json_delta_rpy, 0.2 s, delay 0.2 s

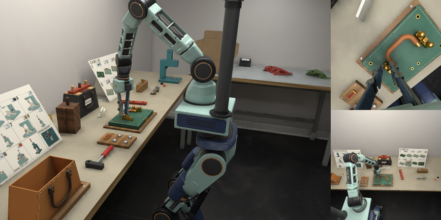R 459 -112 77, 0 0 -100, -45 -89 0, 24. Base. Camera -178 1207 638, 27 -90 -35, -95 -30 4

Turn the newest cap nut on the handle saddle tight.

{"arm": {"position": {"x": 0.8, "y": 1.5, "z": -0.1}, "rotation": {"roll": 0.1, "pitch": 0.0, "yaw": 17.5}}}
